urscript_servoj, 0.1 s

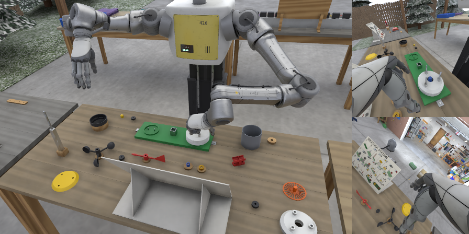R joints 52 82 -30 133 76 -78 49, 565 -301 414, 0 0 -100, 97 26 0, 104, tips 9 -10 133, 25 112 135, 6 113 135, -11 113 131. L joints 45 48 -47 113 102 -77 -19, 468 106 151, -42 2 -91, 1 100 2, 62, tips 10 2 134, 16 -105 135, 7 -47 80, -11 -44 71. Torso joints 793. Base. Camera 1284 326 847, -75 -30 -59, -32 94 -7
servoj([0.9159, 1.4339, -0.5263, 2.3144, 1.3333, -1.3614, 0.8516]) # right
rq_move(0) # right
set_thumb([0.009, -0.010, 0.133]) # right
set_index([0.025, 0.112, 0.135]) # right
set_middle([0.006, 0.113, 0.135]) # right
set_ring([-0.011, 0.113, 0.131]) # right
servoj([0.7834, 0.8344, -0.8268, 1.9761, 1.7831, -1.3411, -0.3402]) # left
rq_move(103) # left
set_thumb([0.010, 0.002, 0.134]) # left
set_index([0.016, -0.105, 0.135]) # left
set_middle([0.007, -0.047, 0.080]) # left
set_ring([-0.011, -0.044, 0.071]) # left
set_torso([0.793])
set_base([0.000, 0.000, 0.0000])

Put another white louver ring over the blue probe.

servoj([0.9193, 1.4334, -0.5264, 2.3131, 1.3355, -1.3642, 0.8509]) # right
set_middle([0.007, 0.113, 0.135]) # right
servoj([0.7374, 0.9166, -0.8026, 1.9877, 1.7572, -1.2470, -0.2839]) # left
set_torso([0.792])
set_base([0.000, 0.000, 0.0001])
